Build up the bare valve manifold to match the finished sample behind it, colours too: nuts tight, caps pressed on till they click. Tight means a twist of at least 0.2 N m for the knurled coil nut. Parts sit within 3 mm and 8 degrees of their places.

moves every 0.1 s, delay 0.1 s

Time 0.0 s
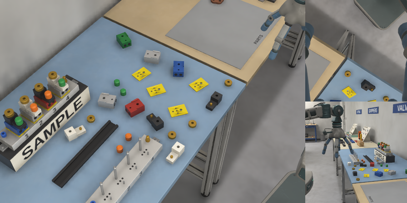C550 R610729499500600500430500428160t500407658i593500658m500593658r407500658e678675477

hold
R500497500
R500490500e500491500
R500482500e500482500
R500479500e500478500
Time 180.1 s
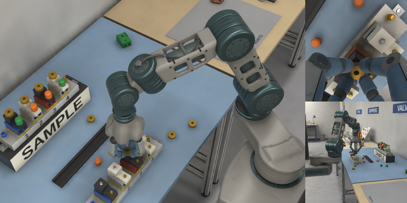C550 R483763420500600500569500428020t500481657i519500657m500520657r481500657e548673440

R500502500500561500500
R500502500500561500500
R500502499500561500500t500508497i489500495m500488494r510500495
R500502499500561500500t500507497i491500496m500489495r508500496
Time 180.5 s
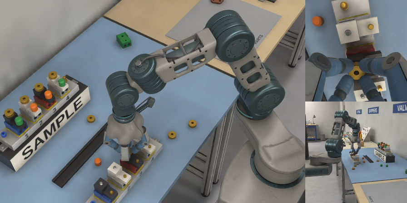C550 R483763420500600500486500401020t500481657i519500657m500520657r481500657e548673440

R500502500500561500500
R500502500500561500500
R500501500500561500500e501503501
R499501500499561500500
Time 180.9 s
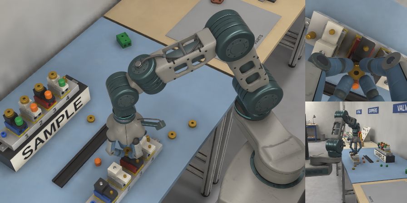C550 R483763420500600501409500459020t500481657i520500657m500520657r480500657e548673440

R499502500499561500500
R499502500500561500500
R500501500500561500500
R500501500500561500500
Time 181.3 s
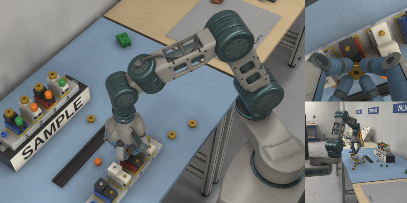C550 R483763420500600500411500546020t500481657i520500657m500520657r480500657e548673440

R499501500500561500500
R500501500500561500500
R500501500500560501500
R500501500500560500500e501502501
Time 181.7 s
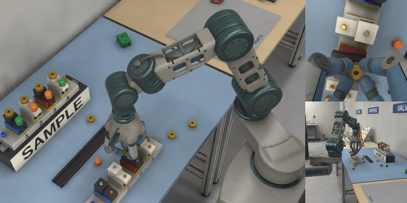C550 R483763420500600500470500595020t500481657i520500657m500520657r480500657e547672440

R500501500500561500500t500504499i495500498m500495498r504500498
R500501500500561500500t500499500i501500500m500499500r500500501
R500501500500534500500t500498500i502500500m500502500r498500500
R500500500500486500500t500496500i504500500m500504500r496500500
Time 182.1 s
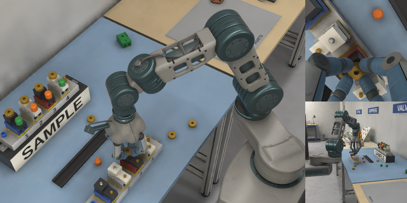C550 R483763419500600500556500583022t500480658i521500657m500521658r480500657e548672440

R500499500500452500500t500490500i509500500m500509500r490500500
R500499500500440500500i509500500
R500499500500439500500t500494500i506500500m500505500r494500500
R499500500500439500500t500499500i502500500
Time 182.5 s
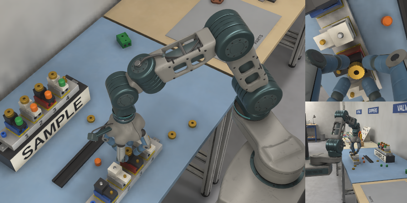C550 R483763420500600500511500599037t500472658i528500657m500528658r472500657e548672440

R499500500500439500500
R500500500500440500500e502503501
R500500500500440500500
R501500501500440500500
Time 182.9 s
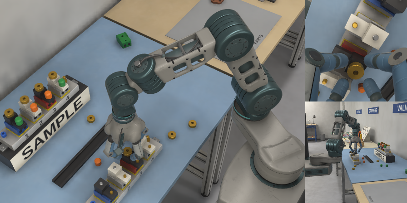C550 R483763419500600500429500570040t500470658i530500657m500529658r470500657e548673440

R500500500500440500500
R500500500500440500500
R500500500500440500500
R500500500500439500500
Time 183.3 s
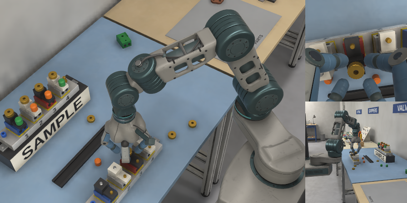C550 R483763420500600500401500488040t500470658i530500657m500529658r470500657e548673440

R500500500501439500500
R500500500501440500500
R500500500500440500500
R500500500500440500500e501503501
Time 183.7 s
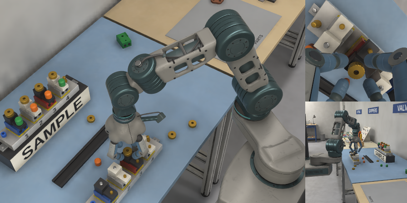C550 R483763420500600500448500415040t500470658i530500657m500529658r470500657e548672440

R500500500500440500500
R501500500500440500500
R500500500500440500500
R500500500500440500500
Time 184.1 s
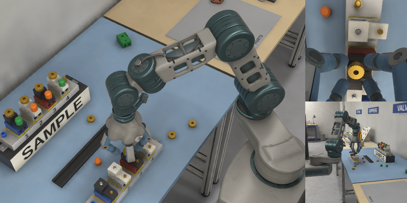C550 R483763420500600500534500406040t500470658i530500657m500529658r470500657e548673441

R500500500500440500500t500512500i488500500m500488500r511500500
R500500500500439500500m500487500
R500500500500453501500t500511500i488500500r511500500
R500500500500477501500t500501499i494500500m500497499r505500500
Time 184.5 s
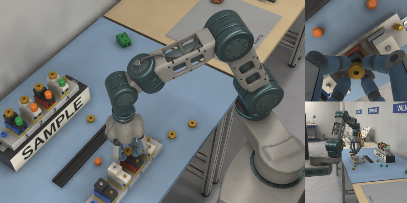C550 R483763420501600500595499468024t500479658i523500658m500522658r477500657e547673440

Rt500504498i496500498m500494497r503500499
Rt500508496i491500495m500488494r508500495
Rt500512495i485500492m500483492r514500493
R500501500500514500500i484500491m500482491r515500492
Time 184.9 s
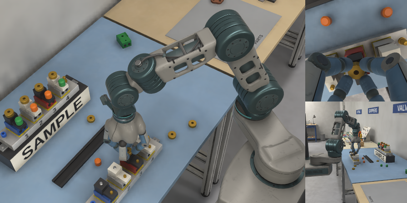C550 R483763420500600500599500488022t500480658i520500658m500521658r479500658e548673440

R500501500500537500500t500509496i487500494m500485493r511500495
R500502500500554500500t500505498i493500497m500490496r505500498e499504500
R500502500500560500500r504500498
R500502500500562500500
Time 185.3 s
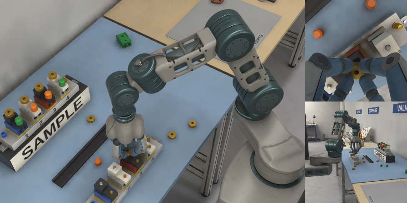C550 R483763420500600500584500445020t500481658i519500657m500520658r481500656e548673440

R500502499500562499500
R500502499500561499500
R500502500500561500500
R500502500500561500500
